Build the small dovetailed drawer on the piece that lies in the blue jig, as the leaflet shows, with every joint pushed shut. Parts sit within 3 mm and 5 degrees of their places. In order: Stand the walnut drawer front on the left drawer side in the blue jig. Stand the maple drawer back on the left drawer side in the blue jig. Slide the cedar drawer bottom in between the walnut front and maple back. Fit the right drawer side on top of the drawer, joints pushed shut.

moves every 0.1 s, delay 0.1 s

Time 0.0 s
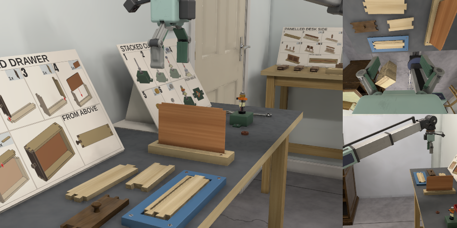C514 R501523457500600500547500588096e525473456

hold
R497500497498502499500
R493501492496505499500
R488503486492509497500
R484506481489514496500
R482509478486517495500
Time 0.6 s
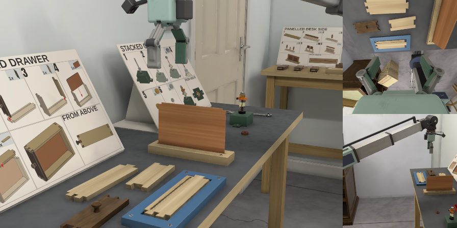C514 R499523455501600497550502586096e523473456

R481512477485518495500
R481515478484519495500
R482517479484519495500
R483519480484519495500
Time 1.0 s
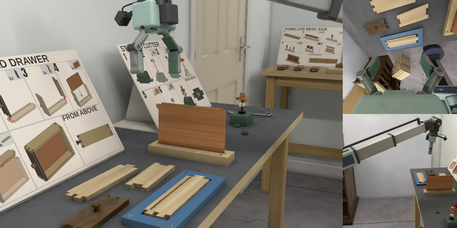C514 R494527448504598481566512574096e515477457

R484521481484519495500
R485523482484519495500
R485523483484519495467
R485523483484519495500
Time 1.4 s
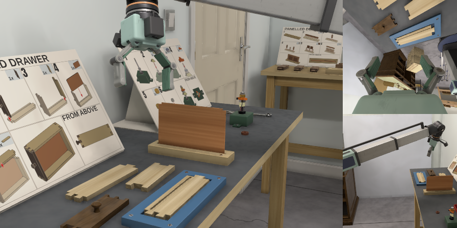C514 R488534441503592461582519553096e510488462

R485523483484519495500
R485523482484519495500
R485523483484519495500
R484523483484519495500
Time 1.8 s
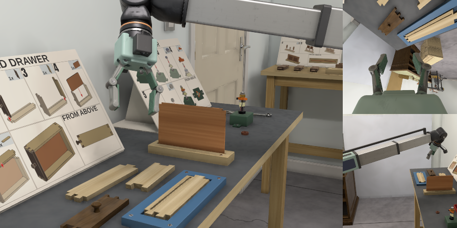C514 R483541436500585447591522534063e508496464

R485523483484519495500
R485523483484519495500
R485523483485519495500
R485524484485519495500
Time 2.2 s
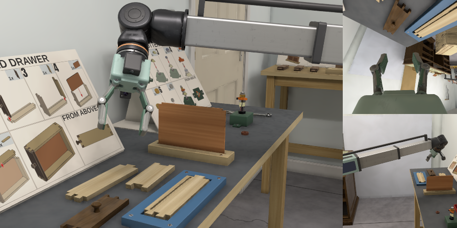C514 R478549430491573433598519508063e508511466

R484525484484519495500
R485527484484519495500
R484528484484519495500
R485531484485519495500
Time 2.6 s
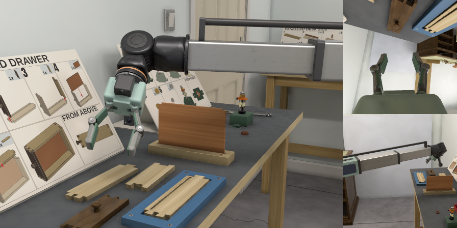C514 R474556425481564425598514487063e509520465

R485534485485519495500
R487534487486517496500
R489531489488514497500
R493523492492510498500
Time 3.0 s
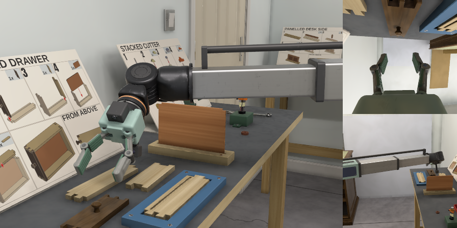C514 R469566420469552421594505466063e512535463

hold
hold
hold
hold
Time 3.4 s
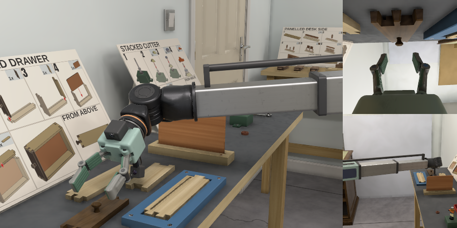C514 R467572418462547420591500458063e513543462

R500509500
R500518501499500500500
R500525501
R500526501
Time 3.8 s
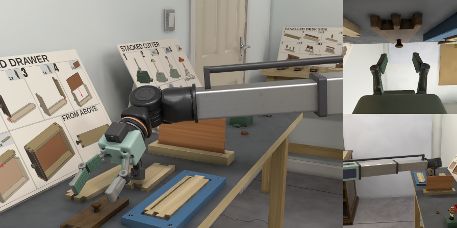C514 R467575418462547420591500458063e513547462

R500522500
R500517500
R500511500
hold
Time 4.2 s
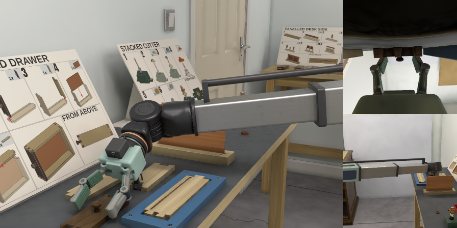C514 R467581419462546420591500458063e513552462

hold
R500500500500500500460
R500500500500500500460
R500500500500500500460
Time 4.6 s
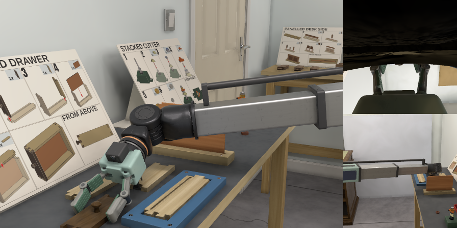C514 R467583419462546420591500457063e513553462

R500500500500500500460
R500500500500500500490
R500500500500500500490
R500500500500500500490
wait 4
R501489499504500498500
R503477499509500496500
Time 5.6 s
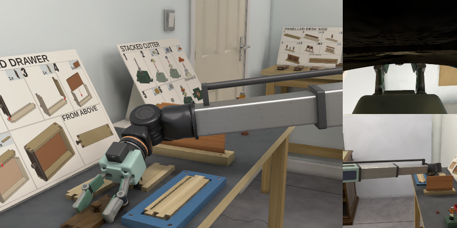C514 R467583419462546420590500457051e513552462

R506464498515500493500
R509459498519500491500
R511462497521501489500
R512468496522501489500
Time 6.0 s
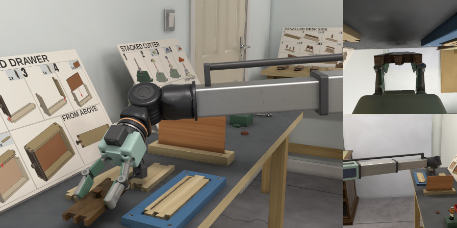C514 R469574418466558426591500458051e513539458

R513477495523501488500
R514484495523501489500
R515490496524501488500
R516493495524500489500
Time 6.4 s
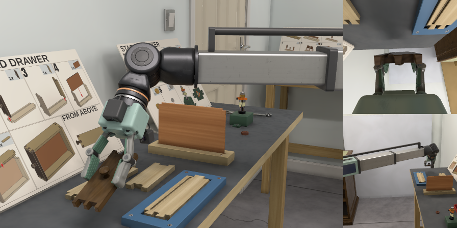C514 R473565417474578444590499457051e513521448

R516495495524500488500
R516495494523500489500
R516495495523501488500
R516495495523501489500
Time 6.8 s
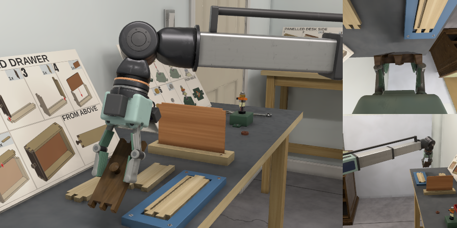C514 R478563415484593466590499456051e512512436

R516495495524501488500
R516494494524501489500
R516495495523501488500
R516495494523501488500
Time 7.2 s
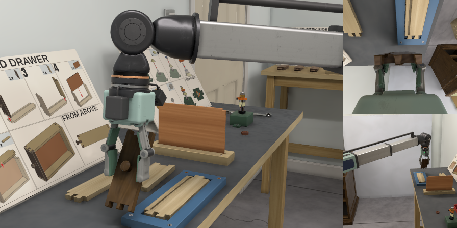C514 R483562413497600494589500455051e509507418

R516496495523500488500
R516497495523500489500
R516499495523500489500
R514501495523501489500
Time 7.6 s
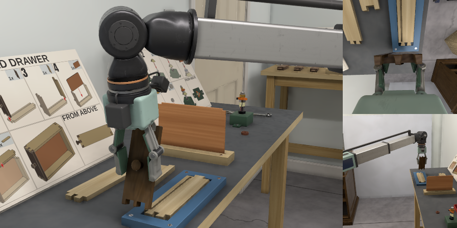C514 R488561412509598516589500454051e508507407

R512503496520501490500
R509503497516501492500
R506503499510500495500
hold
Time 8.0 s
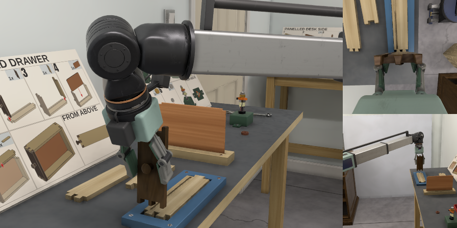C514 R492561411519591537589500454051e505511395

hold
R500500500
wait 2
R500503500
R500506501
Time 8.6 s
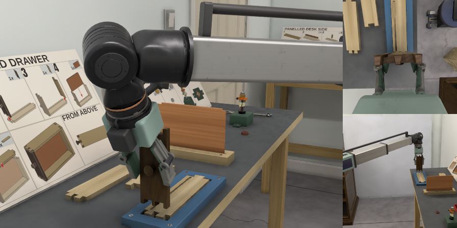C514 R493562410521589541589501454051e505513393

R500509501
R500510501
R500509500
R500509500
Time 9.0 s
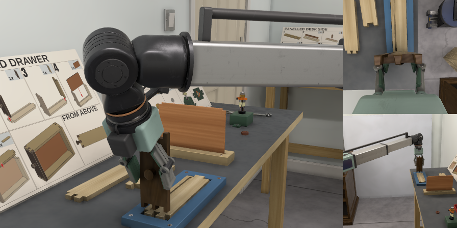C514 R493564411521589541589500454051e505515393

R500508500
R500509500
R500509500
R500509500
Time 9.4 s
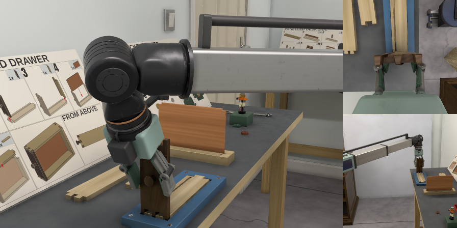C514 R493567411521589541589501454051e505518393

hold
hold
hold
R500502500500500500521
R500501500
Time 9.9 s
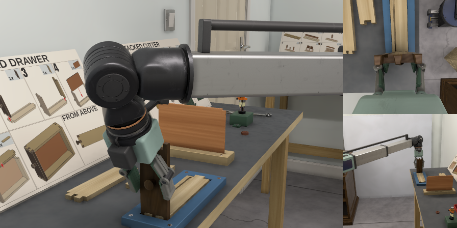C514 R493568411521588542589501454051e505519393

R500500500
hold
hold
hold
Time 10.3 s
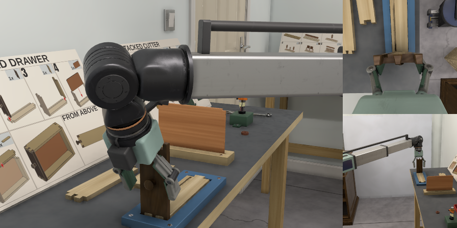C514 R493568411521588542589501454072e505519393

hold
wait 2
R500489500499500500500
R501476501497500501500
R503457505495500502500
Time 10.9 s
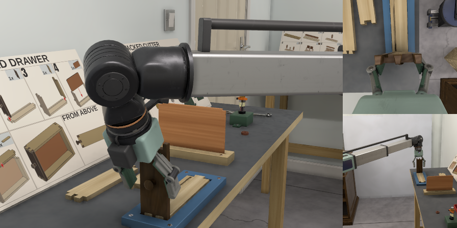C514 R493567411521589541589500454072e505518393

R507447511494499503500
R514452525
R521466538498498501491
R524489551502498499500
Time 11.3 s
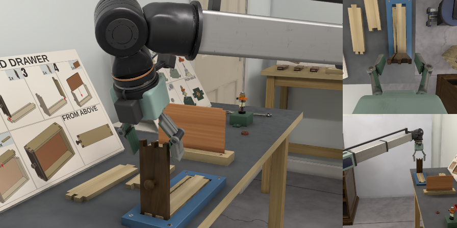C514 R495552415518591537589500455072e508504398

R520506559505498498500
R506515562507498496500
R490516564509499496500
R474516560509498495500
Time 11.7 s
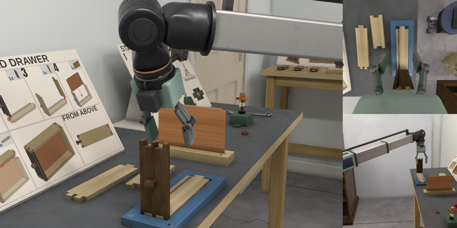C514 R501553433519589541590500457063e515504412

R466519556509498496500
R466531548508498496500
R473540541507499497500
R483544530
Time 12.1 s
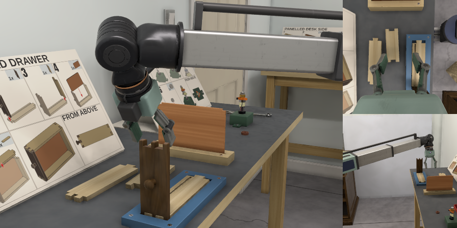C514 R491560451523584549591500458063e504512424

R490538521
R496525511
hold
hold
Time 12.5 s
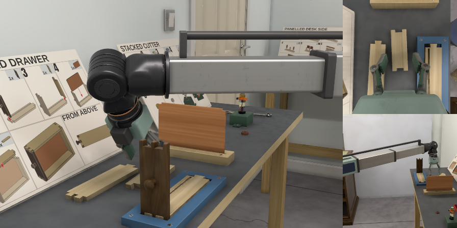C514 R487571457524582552591500458063e499524430

hold
R500501500
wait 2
R500509500
R500517501501499500500
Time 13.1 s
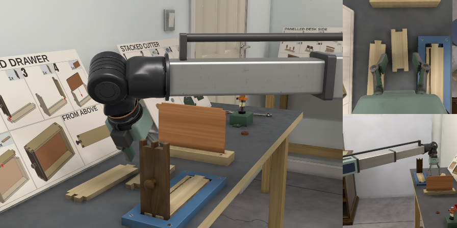C514 R487572458523582552591500458063e499525430

R499524501
R499525500
R499521500
R500517500
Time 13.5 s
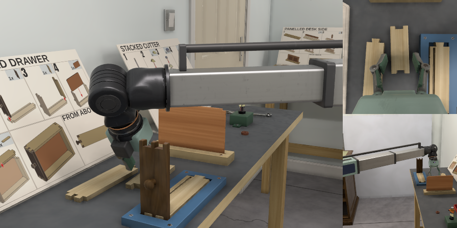C514 R487578458523582553591500459063e499531430

R500511500
hold
hold
R500500500499500500460
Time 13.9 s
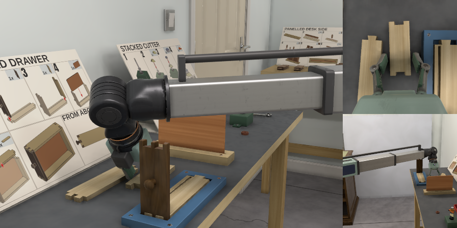C514 R487582458523582553591501459063e499535429

R500500500499500500460
R500500500500500500460
R500500500500500500460
R500500500500500500490
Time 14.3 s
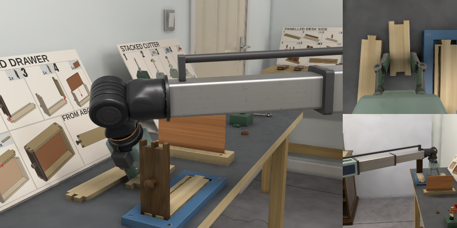C514 R487582458523582552591500459051e499535430

R500500500500500499490
R500500500500500500490
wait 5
R502488500496500501500
R504476500492500504500
